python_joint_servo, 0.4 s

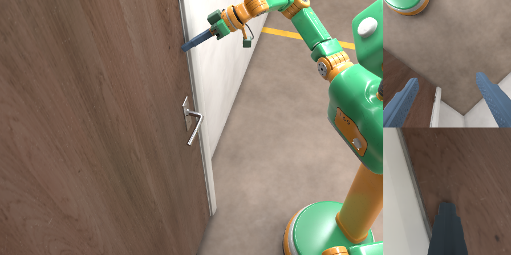R joints 6 106 32 104 -99 72 -115, 432 -386 1290, 84 -25 -49, 47 79 40, 0. L joints 114 51 -108 67 -77 96 -166, 412 313 1070, 0 0 -100, 0 100 0, 80. Torso joints 857. Camera 722 488 2240, -16 -54 -83, -90 42 -9
right.servo_j([0.102, 1.854, 0.560, 1.815, -1.734, 1.260, -2.004])
right.gripper.move(0.000)
left.servo_j([1.986, 0.892, -1.887, 1.167, -1.339, 1.684, -2.894])
left.gripper.move(0.080)
torso.move(0.857)

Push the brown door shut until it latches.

right.servo_j([0.155, 1.805, 0.618, 1.968, -1.767, 1.385, -1.912])
right.gripper.move(0.040)
left.servo_j([1.987, 0.902, -1.888, 1.175, -1.340, 1.683, -2.895])
